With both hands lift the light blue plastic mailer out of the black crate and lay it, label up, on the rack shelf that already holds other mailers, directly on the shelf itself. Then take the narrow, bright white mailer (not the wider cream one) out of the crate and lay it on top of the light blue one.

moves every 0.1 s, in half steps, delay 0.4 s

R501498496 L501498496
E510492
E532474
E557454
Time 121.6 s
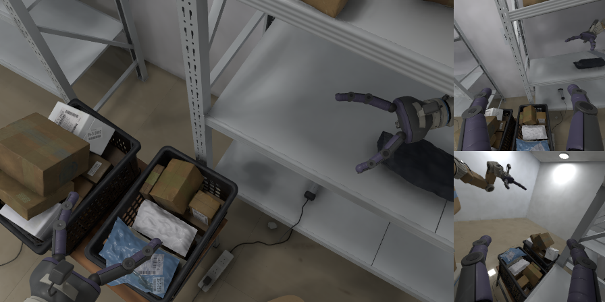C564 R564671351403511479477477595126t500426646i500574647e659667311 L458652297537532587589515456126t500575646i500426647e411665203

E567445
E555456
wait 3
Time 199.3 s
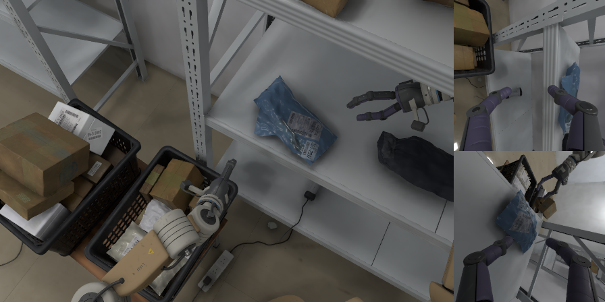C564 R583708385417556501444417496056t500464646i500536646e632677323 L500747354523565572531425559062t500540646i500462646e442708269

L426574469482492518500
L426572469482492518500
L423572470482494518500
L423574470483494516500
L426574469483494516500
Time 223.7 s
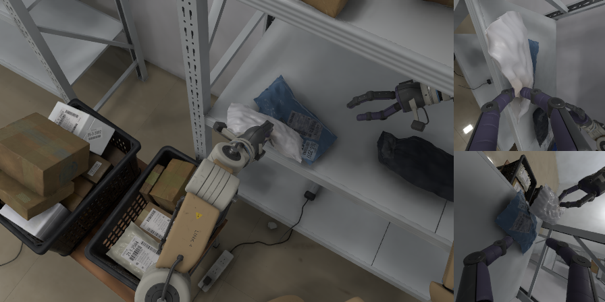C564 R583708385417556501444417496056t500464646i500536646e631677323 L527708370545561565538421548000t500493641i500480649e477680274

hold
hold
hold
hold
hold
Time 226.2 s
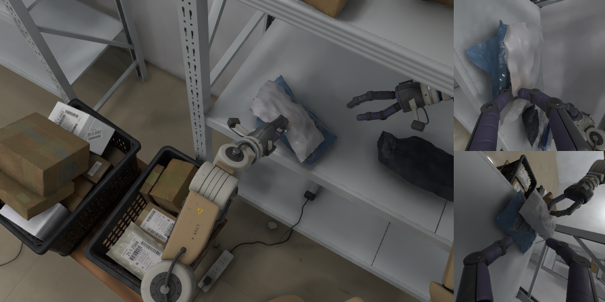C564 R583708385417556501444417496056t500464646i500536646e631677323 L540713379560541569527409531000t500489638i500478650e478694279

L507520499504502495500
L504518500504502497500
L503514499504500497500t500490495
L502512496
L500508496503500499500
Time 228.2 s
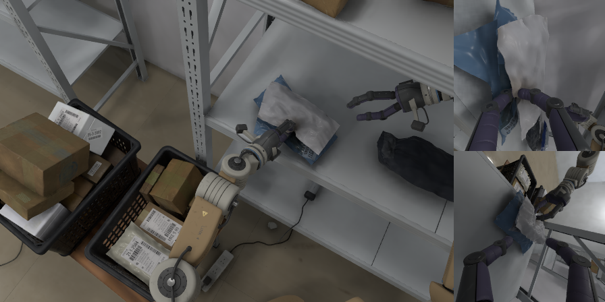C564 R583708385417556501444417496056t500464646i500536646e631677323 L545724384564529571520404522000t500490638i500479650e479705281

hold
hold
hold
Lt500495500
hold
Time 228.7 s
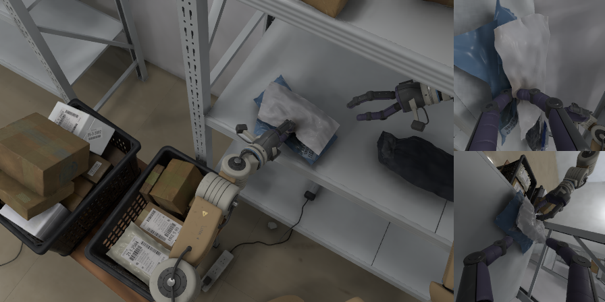C564 R583708385417556501444417496056t500464646i500536646e631677323 L545724384564529571520404522000t500488636i500478650e479705281

hold
Lt500497502
Li500543476
Lt500496501
hold
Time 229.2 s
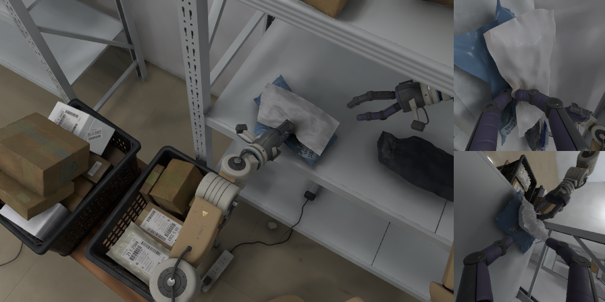C564 R583708385417556501444417496056t500464646i500536646e631677323 L545724384564529571520404522000t500485633i500478649e479705281

hold
hold
hold
Lt500494500
hold
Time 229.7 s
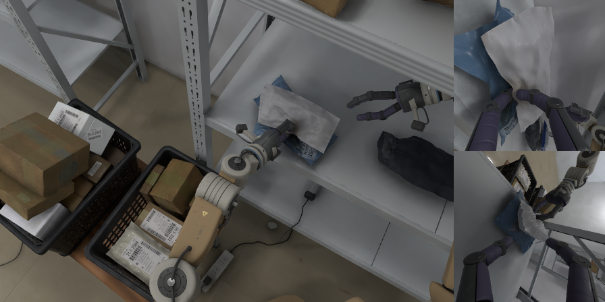C564 R583708385417556501444417496056t500464646i500536646e631677323 L545724384564529571520404522000t500487635i500478650e479705281

hold
hold
hold
hold
hold
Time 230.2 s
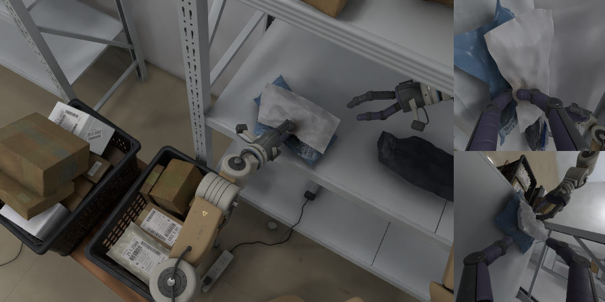C564 R583708385417556501444417496056t500464646i500536646e631677323 L545724384564529571520404522000t500487635i500478650e479705281

hold
hold
hold
L498494495t500496500i500542477
L498492495t500507505i500529486
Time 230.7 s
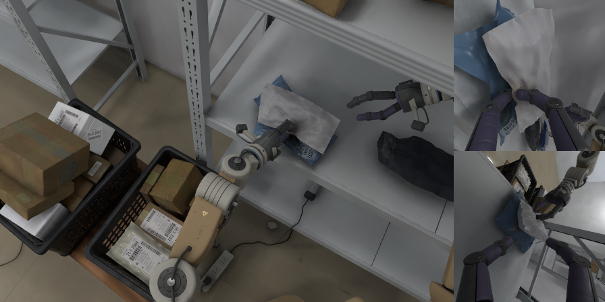C564 R583708385417556501444417496056t500464646i500536646e631677323 L545724384564529571520404522000t500486635i500478650e479705281

L499490493t500531512i500507495
L499490493t500541512i500493497
L498490495t500540508i500507497
L498490495t500544504i500520494
L499490493t500521502i500534486
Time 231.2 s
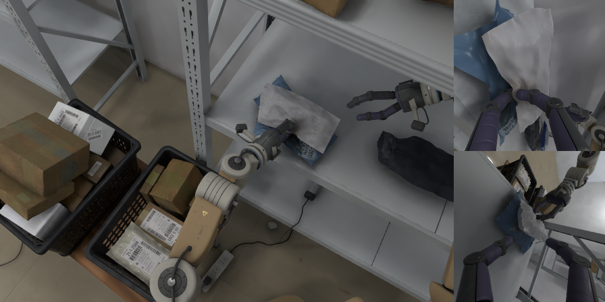C564 R583708385417556501444417496056t500464646i500536646e631677323 L545723384564529571520404522000t500491637i500480649e479705281

L499490493t500518496i500484502
L498492495t500493496
L498492495t500490497
L496494489t500487499
L492494485t500489499
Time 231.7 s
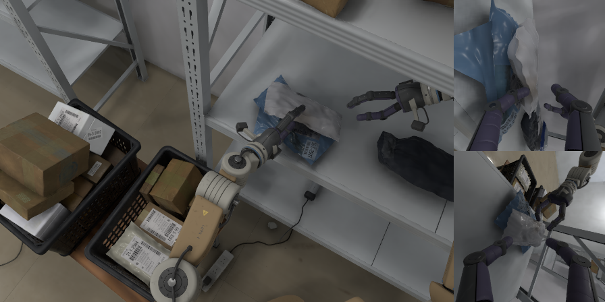C564 R583708385417556501444417496056t500464646i500536646e631677323 L545721384564529571520404521034t500551649i500500640e479704280

L485494481t500488500
L481494475t500493499i500512497
L472494466t500496500i500499500
L466494459t500498500
L461492452i500494501
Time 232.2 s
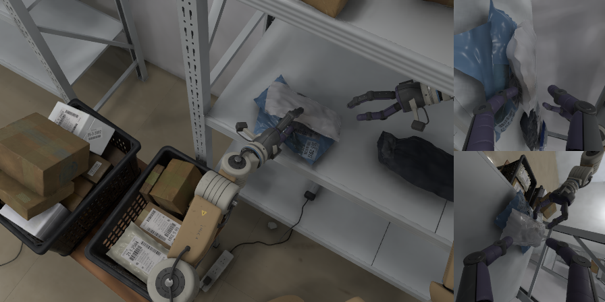C564 R583708385417556501444417496056t500464646i500536646e631677323 L544720383564529571520404521048t500537646i500472647e475703280

L458488449
L454482447
L454478447
L457472451
L463468458
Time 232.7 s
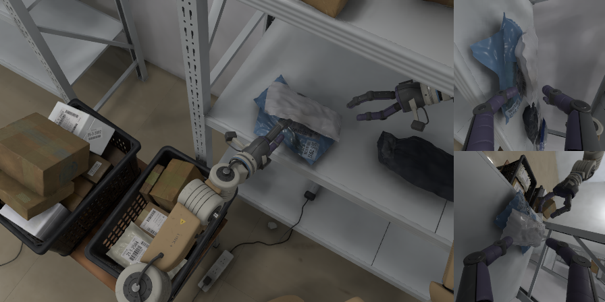C564 R583708385417556501444417496056t500464646i500536646e632677323 L536719374564529571520404521042t500530646i500472646e458705277

L472468466
L479472474
L488480483
hold
hold
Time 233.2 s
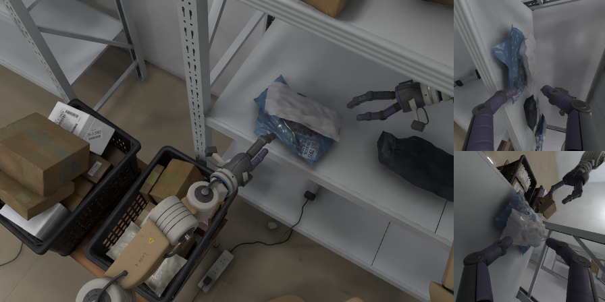C564 R583708385417556501444417496056t500464646i500536646e632677323 L525713362564529571520404521042t500530646i500471646e444703270

hold
hold
hold
L498496499
hold
hold
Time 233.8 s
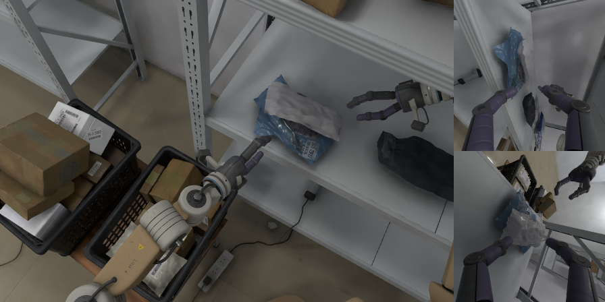C564 R583708385417556501444417496056t500464646i500536646e632677323 L524710360564529571520404521042t500530646i500471646e442702269

hold
hold
hold
hold
hold
hold
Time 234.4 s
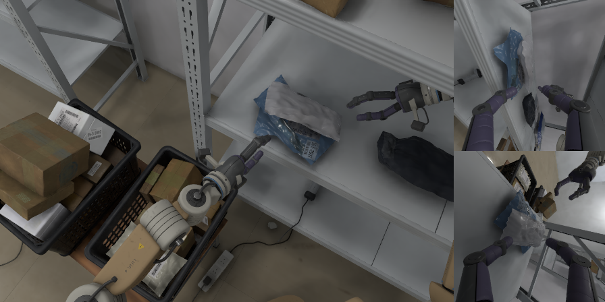C564 R583708385417556501444417496056t500464646i500536646e632677323 L524710360564529571520404521042t500530646i500471646e443701269

hold
hold
hold
hold
hold
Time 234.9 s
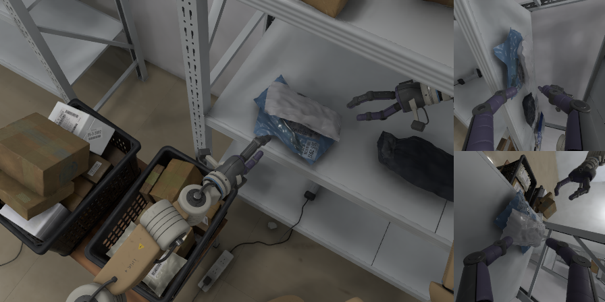C564 R583708385417556501444417496056t500464646i500536646e632677323 L524710360564529571520404521042t500530646i500471646e443701269

done
